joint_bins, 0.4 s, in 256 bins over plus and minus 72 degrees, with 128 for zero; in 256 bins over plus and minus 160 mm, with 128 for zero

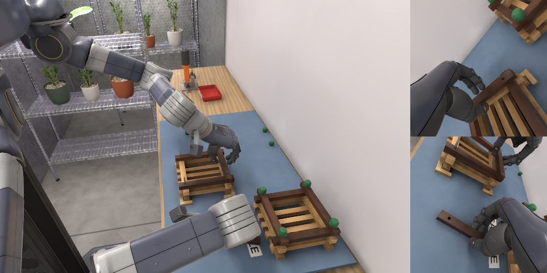R joints 66 61 -90 82 93 -66 -61, 476 -242 33, 0 0 -100, 33 94 0, 13, tips 15 32 125, 24 60 126, 6 60 126, -10 40 66, -21 39 59. L joints 0 62 -79 82 20 -97 67, 511 -35 88, 2 23 -97, -100 2 -1, 22, tips 15 -29 125, 24 -66 125, 6 -66 125, -10 -43 56, -22 -41 51. Torso joints 655. Base. Camera 373 -596 586, 13 80 -58, 98 -18 -3

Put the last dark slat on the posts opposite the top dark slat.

133 135 130 143 125 131 154 0 129 136 125 127 123 127 127 124 126 128 128 125 128 129 125 129 131 133 128 130 124 128 71 128 128 128 128 128 128 128 128 128 128 128 131 128 129 129 128 128 128 128
